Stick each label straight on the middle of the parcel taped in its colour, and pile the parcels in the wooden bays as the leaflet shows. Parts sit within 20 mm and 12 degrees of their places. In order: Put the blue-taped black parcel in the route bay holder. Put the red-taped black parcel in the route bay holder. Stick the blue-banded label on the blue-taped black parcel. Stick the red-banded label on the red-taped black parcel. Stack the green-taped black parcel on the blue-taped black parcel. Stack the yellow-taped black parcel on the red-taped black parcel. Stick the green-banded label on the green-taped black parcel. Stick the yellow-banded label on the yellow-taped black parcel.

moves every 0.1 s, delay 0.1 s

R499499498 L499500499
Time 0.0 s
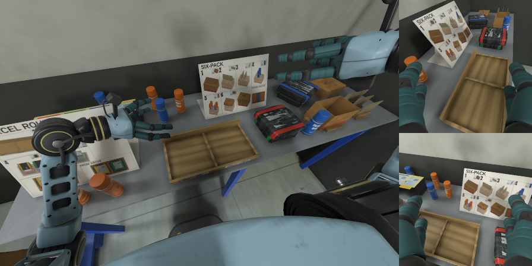C553 R560537333452543576584499554112t519434631i519566631m481566631r481434631e616582273 L467577324572537559562506421112t519566631i519434631m481434631r481566631e415611240 E485553

E509494
E531481
E552468
L500499498 E559464
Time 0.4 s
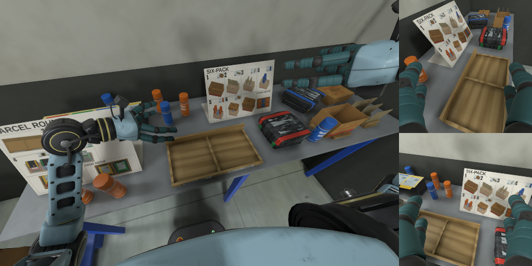C550 R570538325460543581589499545112t519434631i519566631m481566631r481434631e619582261 L477579327577537552553506416112t519566631i519434631m481434631r481566631e416612248 E491550

E545472
hold
hold
hold
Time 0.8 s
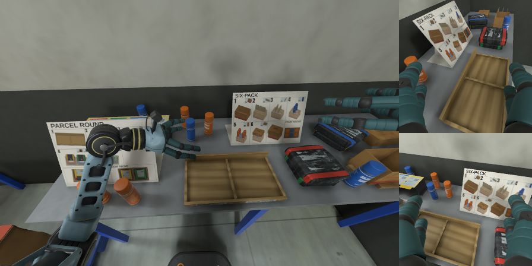C544 R583540313473543586595499531112t519434631i519566631m481566631r481434631e622584241 L491580328584537539540506409112t519566631i519434631m481434631r481566631e419614260 E500544

hold
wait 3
R499495499e500496500 L499495499e500496500
R499487499e500488500 L499487499e500488500
R499478499e500479500 L499478499e500479501
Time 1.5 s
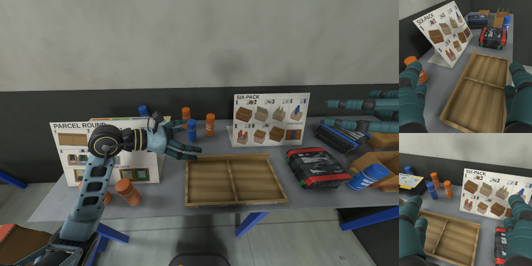C544 R583539312473543586595499530112t519434631i519566631m481566631r481434631e622584241 L492580328584537539540506408112t519566631i519434631m481434631r481566631e419614260 E500544

R499471498e502471500 L499471499e500474503
R499468498e503468501 L499468499e500472504
R499470499e502470501 L499470499e500473503
R499473499e500474500 L499473499e500474500
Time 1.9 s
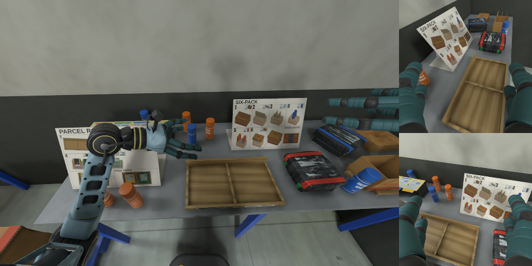C544 R583538312473543586595499530112t519434631i519566631m481566631r481434631e623582241 L492578328584537539540506408112t519566631i519434631m481434631r481566631e419614261 E500544

R499478499e497480499 L499479499e500476495
Re497488499 L499487499e500483494
hold
hold
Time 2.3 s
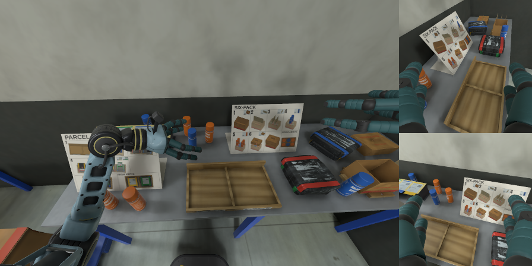C544 R583540312473543586595499530112t519434631i519566631m481566631r481434631e622585241 L492580328584537539540506408112t519566631i519434631m481434631r481566631e419614260 E500544

hold
R500505507497503506500t500504500i500496500m500496500r500504500 L502503501498498500500t500495500i500505500m500505500r500495500
R499514515492506513500t500512500i500488500m500488500r500512500 L505508503495495500500t500488500i500512500m500512500r500488500
R498526524485511524500t500512500 L510514506491491501500t500488500i500512500m500512500r500488500
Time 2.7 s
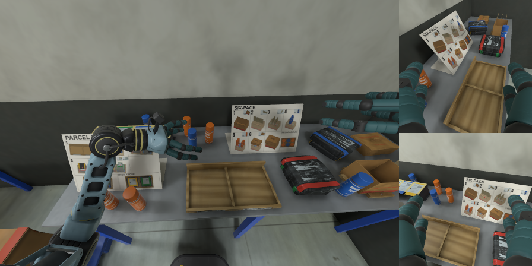C544 R584541314473544586596504529111t519437631i519564631m481564631r481436631e622585241 L492581329584538539541505409110t519563631i519437631m481437631r481563631e419614260 E500544

R495536529479515533500t500511500i500489500m500489500r500511500 L514520509487489501500t500489500i500511500m500511500r500489500
R491543526475519539500t500511500i500490500m500490500r500510500 L516523512484487502500t500489500i500511500m500511500r500489500
R487547520472522540500t500510500i500489500m500489500r500511500 L517525513483486502500t500493500i500507500m500507500r500493500
R484547517470524539500t500503500i500495500m500495500r500505500 L517526513483485502500t500494501i500511501m500511501r500489501e522503507
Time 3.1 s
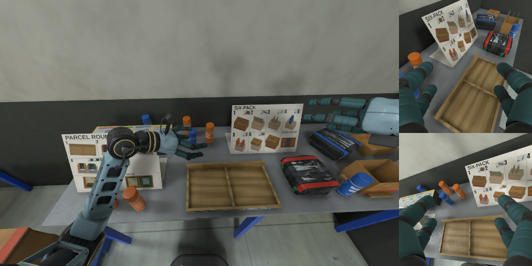C544 R581556324468555577587550500078t519454631i519548632m481548632r481452632e622585239 L498590333577547544554490417079t519547631i519452631m481452631r481548631e424615262 E500544

R484547517469525538500t500511499i500481499m500481499r500519499 L517526512484484502500t500497500i500503500m500503500r500497500e525504507
R486547520468527536500t500502500i500497500m500497500r500503500 L518526512484484501500t500500499i500500499m500500499r500500499e526503507
R488548523467528535500t500513499i500482498m500482498r500518498 L518526512483485502500t500490499i500514499m500514499r500486499e525501509
R488547526467529533500t500497500i500505500m500505500r500495500 L518525513483485502500t500499500i500501500m500501500r500499500e526499509
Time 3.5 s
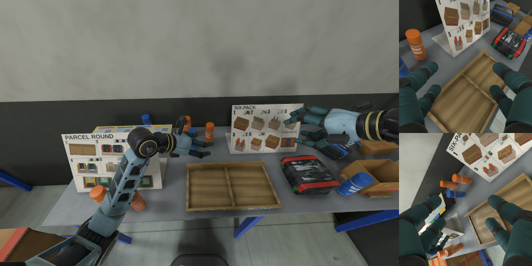C544 R576573331463567564551573454060t519461631i519537631m481537631r481463631e624581240 L504599338567557547569475432069t519543631i519457631m481457631r481543631e433616264 E500544

R487547526466530531500 L517525513483485502500t500492499i500512499m500512499r500488499
R488547526465532528500t500493500e509463522 L518526513483485501500t500504500i500495500m500495500r500505500
R491547526465534526500e499488532 L518526513484485501500e514492517
R492547526465536524500 L518525513484485502500e505487523
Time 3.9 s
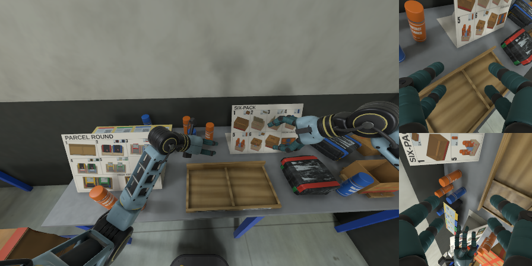C544 R572590340458577549502554416068t519457631i519542632m481542632r481458632e626571248 L510609343558568544580464451065t519541631i519460631m481460631r481540631e441615268 E500544

R489547527465536522500 L517525513484485502500e501484527
R486547527464536519500 L517526514483485502500e503482527
R486547527464537517500 L517526514483485501500e506480527
R486547527464538514500 L517526513483485501500e508478527
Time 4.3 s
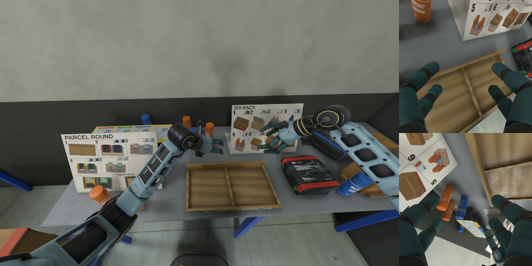C544 R569607349456584532455510411069t519457631i519542632m481542632r481458632e617582262 L517618348548578539587459474070t519543631i519457631m481457631r481543631e442609277 E500544

R487548527464539512500 L516525513483485501500e511477526
R487548527464540510500 L516526513483485501500e516477524
R487546526466540508500 L516525514484486501500e523479519
R489539521471534505500 L514521511487488501500e523482514
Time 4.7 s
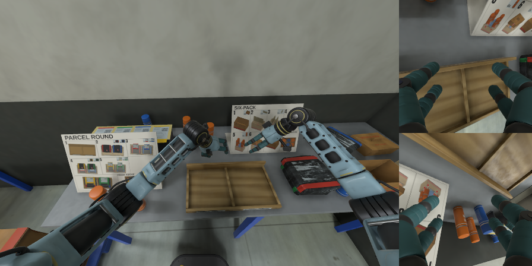C544 R565624359454588515422469446069t519457631i519542632m481542631r481458632e604588276 L523628353541586530591457499070t519543631i519457631m481457631r481543631e447601285 E500544

R491529515479526503500 L510515508490491501500e519485511
R494516508488516501500 L505508503e511490507
L501502500497497500500
hold
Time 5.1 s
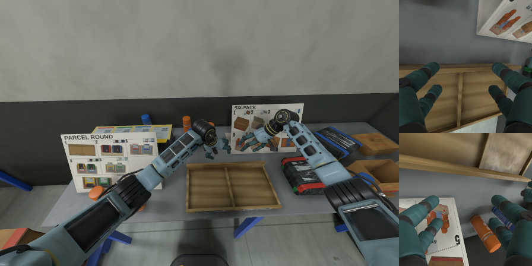C544 R563632362455589508413458473069t519457631i519542632m481542631r481458632e597588282 L526632355538589525591459510070t519543631i519457631m481457631r481543631e451597287 E500544

hold
hold
hold
hold
hold
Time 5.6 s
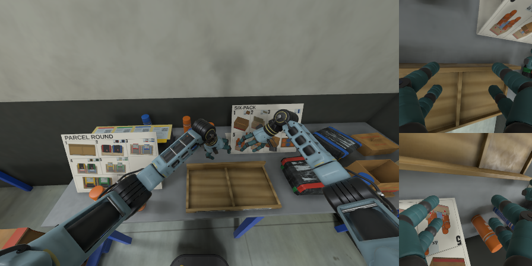C544 R563632363455589508413458473069t519457631i519542632m481542631r481458632e597589282 L526632355537589525590459511070t519543631i519457631m481457631r481543631e452597288 E500544

R498498498 L498499498
hold
L498499498
hold
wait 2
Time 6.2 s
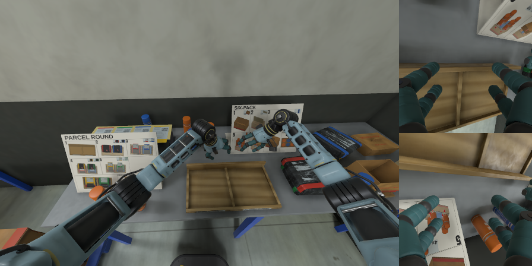C544 R563632363455589509413458473069t519457631i519542632m481542631r481458632e598589282 L526632355538589525590459511070t519543631i519457631m481457631r481543631e451598288 E500544

B500498500
B500494501
B500489502
B501484503
B501480503
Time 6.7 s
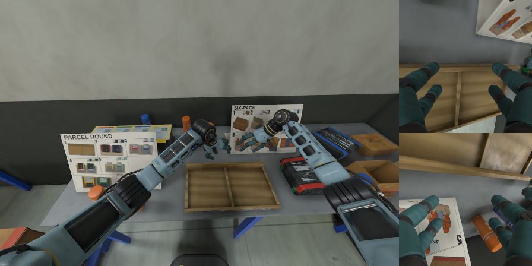C544 R563632363455589509413459473069t519457631i519542632m481542631r481458632e599589282 L526632355538589525590459511070t519543631i519457631m481457631r481543631e453598288 E500544

B501475504
B500471504
B501467505
B501464506
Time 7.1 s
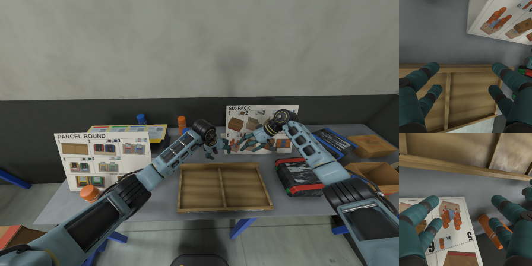C544 R563632363455589508413459473069t519457631i519542632m481542631r481458632e600589282 L526632355538589525590459511070t519543631i519457631m481457631r481543631e454598287 E500544

B501460507
B501456507
B502452507
B502450508
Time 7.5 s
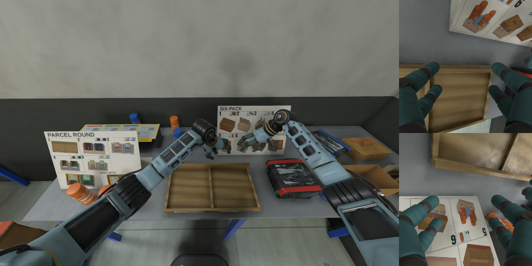C544 R563632363455589509413459473069t519457631i519542632m481542631r481458632e601589282 L526632355538589525590459511070t519543631i519457631m481457631r481543631e455598288 E500544

B502447508
B501444508
B501442509
B502440510
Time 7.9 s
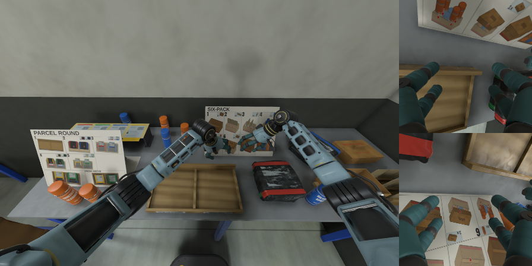C544 R563632363455589509413459473069t519457631i519542632m481542631r481458632e601589282 L526632355538589525590459511070t519543631i519457631m481457631r481543631e455598287 E500544

B502438510
B502437510
B502436510
B503435510
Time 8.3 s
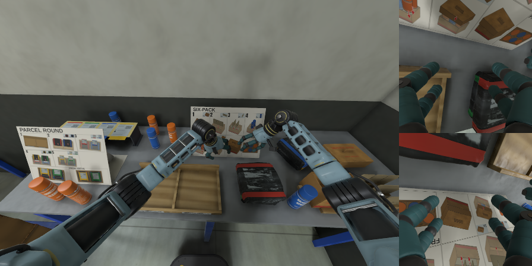C544 R563632363455589509413458473069t519457631i519542632m481542631r481458632e601589282 L526632355538589525590459511070t519543631i519457631m481457631r481543631e455598288 E500544

B502434510
B502434510
B502434511
B503435511
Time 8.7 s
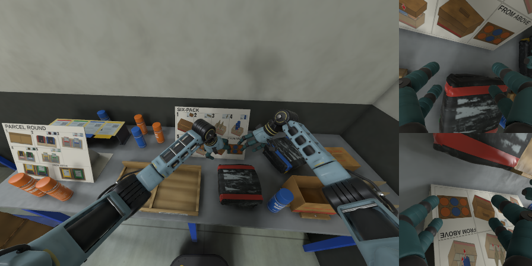C544 R563632363455589509413458473069t519457631i519542632m481542631r481458632e601589282 L526632355538589525590459511070t519543631i519457631m481457631r481543631e455598288 E500544

B502436510
B502437509
B502439510
B502441510
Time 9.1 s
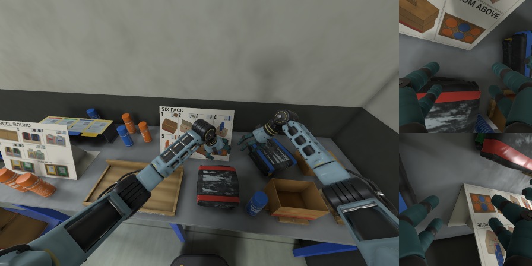C544 R563632363455589509413458473069t519457631i519542632m481542631r481458632e600589282 L525632355538589525590459511070t519543631i519457631m481457631r481543631e454598287 E500544

B502442509
B502444508
B501448508
B501451508
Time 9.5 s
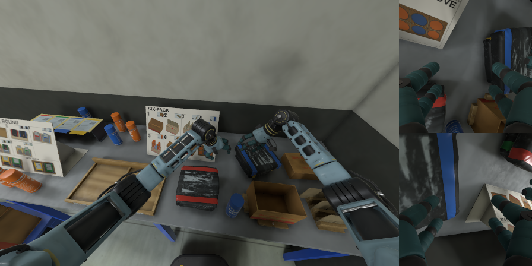C544 R562632363455589509413458473069t519457631i519542632m481542631r481458632e600589282 L525632355537589525590459511070t519543631i519457631m481457631r481543631e453598287 E500544

B502454507
B502457507
B501460506
L499499499 B501464506
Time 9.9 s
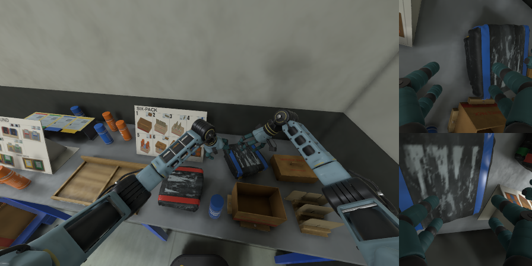C544 R562632363455589509413458473069t519457631i519542632m481542631r481458632e599589282 L525632355537589525590459511070t519543631i519457631m481457631r481543631e453598287 E500544

B501469505
B501473504
B500477504
B500481503
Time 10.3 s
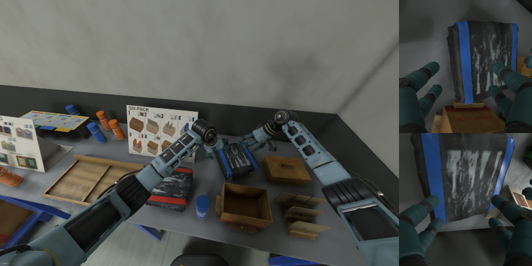C544 R562632363455589509413458473069t519457631i519542632m481542631r481458632e598589282 L525632355537589525590459511070t519543631i519457631m481457631r481543631e452598287 E500544

B500485502
B501490502
B500495501
hold
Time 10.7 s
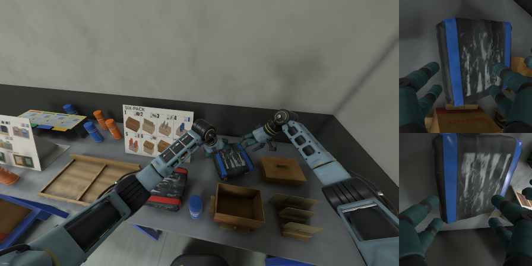C544 R562632363455589509413458473069t519457631i519542632m481542631r481458632e597589282 L525632355537589525591459511070t519543631i519457631m481457631r481543631e451598288 E500544

hold
hold
hold
hold
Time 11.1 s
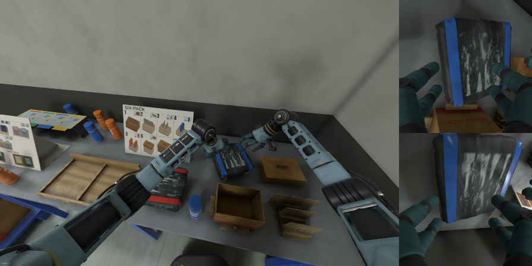C544 R563632363455589509413459473069t519457631i519542632m481542631r481458632e598589282 L526632355538589525590459511070t519543631i519457631m481457631r481543631e452598288 E500544

hold
hold
hold
R499506498 L499506498
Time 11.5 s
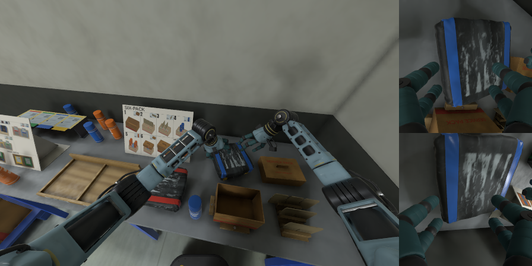C544 R563632363455589509413458473069t519457631i519542632m481542631r481458632e597589282 L526632355538589525590459511070t519543631i519457631m481457631r481543631e451598287 E500544

R499514498 L501513498
R499524498 L502524498
R498530497 L503530499501500500500
R496531497 L503532499e501501499
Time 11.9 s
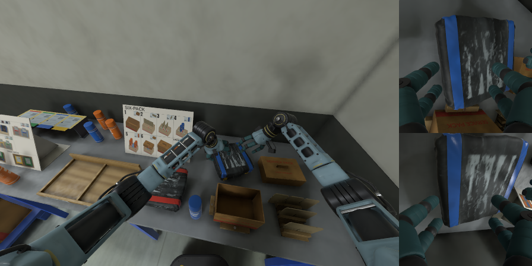C544 R563636363455589508413458473069t519457631i519542632m481542631r481458632e597590282 L526636355538589525590459511070t519543631i519457631m481457631r481543631e452598287 E500544

R495527497 L504527499e502499501
R491519497 L507519500e507496502
R487511496 L510511500
R487504496 L511504501
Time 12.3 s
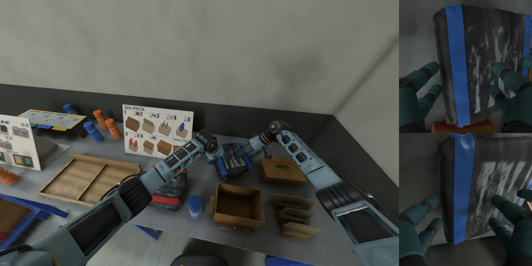C544 R561646362455589508413458473069t519457631i519542632m481542631r481457631e595593281 L529646355537589526591459511070t519543631i519457631m481457631r481543631e454598287 E500544

R488502496 L510501501
Ri500499500m500499500r500502500 L508500501i500504500m500505500
Rt500509501i500493500m500493500r500511501 Li500508501
Rt500515500i500484498m500484498r500521500 Li500510501m500511501
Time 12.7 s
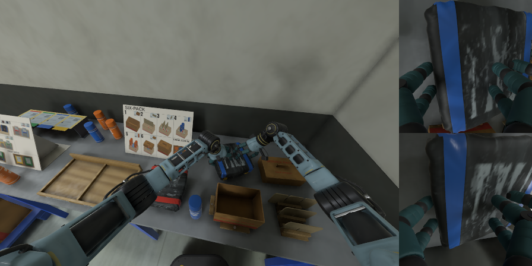C544 R559647362456590509412460473075t518451630i519542632m481542632r481450631e594593281 L531647356536590526591460511078t519543631i519449630m481449630r481543631e457596288 E500544

Rt500522499i500476496m500476496r500530498 Li500513501m500513501
Rt500520499i500483497m500483497r500527498 Li500514501m500515501
Rt500511501i500495500m500500501r500516500 L504500499i500516501m500516501
R491499497t500507501i500501500m500512502r500509500 L504498499i500518501m500518501
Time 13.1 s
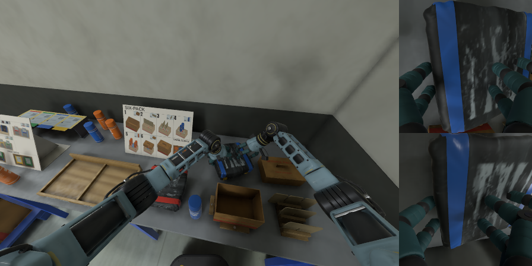C544 R559647362456589509412460474062t518455630i519533630m481521629r481455631e594593281 L530647356535590526591461512078t519543631i519449630m481449630r481543631e456596288 E500544

R491495497t500506501i500502501m500513502r500508501 L503494499i500519501m500519501
R488487496500501501500t500506501i500504501m500511501r500507501 L500486499501502497500i500520501m500521501
R484477495500502501500t500506500i500505500m500507500r500507500 L496476499501504497500i500521500m500522501
R477465492500505502500t500507500i500505500m500506500r500507500 L487464498501507497500i500521500m500522500
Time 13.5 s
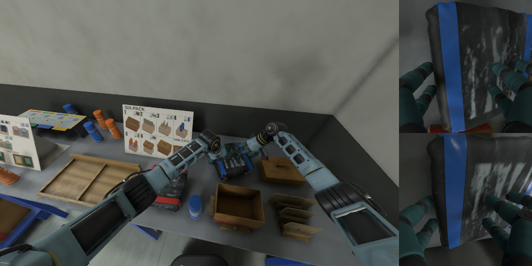C544 R558645361457590509412460475069t518450631i519535631m481535631r481450631e595593280 L530645356536590525591461511076t519543631i519451631m481451631r481543631e454596287 E500544

R468457488500508502500t500511501i500501500m500500499r500513501 L478455498500510498500i500521500m500522500
R460452486500511502500t500514501i500496500m500496500r500517501 L469450498500512498500i500521499m500522499
R454450484500513502500 L464449498500514498500m500522499
R453452485500513502500m500497500 L464452499500515498500i500520499
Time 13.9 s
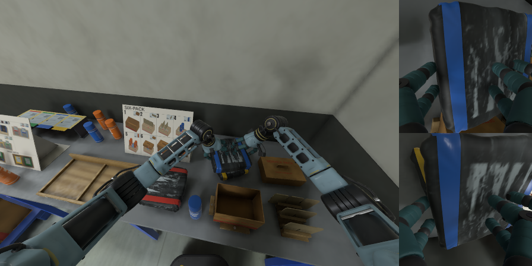C544 R550631358459590514409461484072t518448630i519536631m481536631r481447630e598592279 L520631356538590522592460501072t519543631i519455631m481454631r481543631e444595291 E500544

R456457486500511502500 L468457499500514498500i500520499
R464467489500508503500 L476466498500511498500m500522499
R473477491500505503500 L485475497500508498500i500520499m500522498
R482486494500503503500 L495485497m500522498
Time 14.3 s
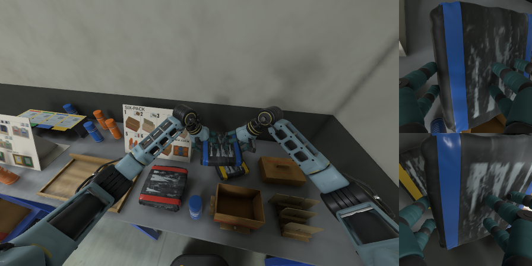C544 R538618354461590520408461497070t518448630i519534631m481534631r481448630e597591280 L509618356541590516591460489071t519543631i519456631m481455631r481543631e436591293 E500544

L501492497i500521498m500522498
hold
Lm500523498
hold
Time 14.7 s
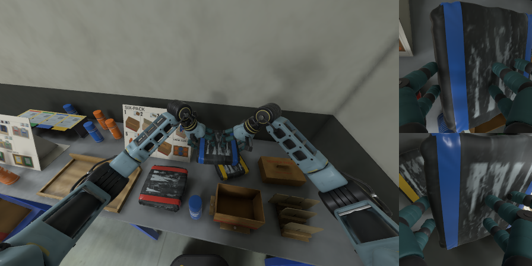C544 R536616354461590520408460499070t518448630i519534631m481534631r481447630e596591281 L507616356541590515591460486070t519543631i519457631m481456631r481543631e435590293 E500544

hold
B499505501
B497515504
B495525507
B494535510
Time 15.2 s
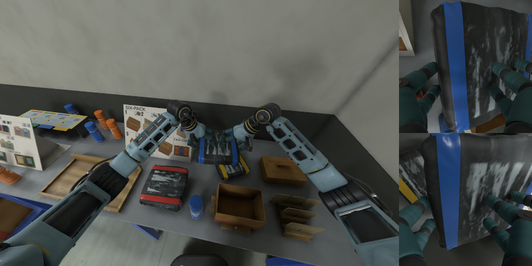C544 R535616353460590520408460499070t518448630i519534631m481534631r481447630e592591280 L506616355541590515591461486070t519543631i519457631m481456631r481543631e431590292 E500544

B492544513
L503497497m500523498 B490551514
B489557516
Ri500501500m500501500r500516501 Li500520499 B489562517
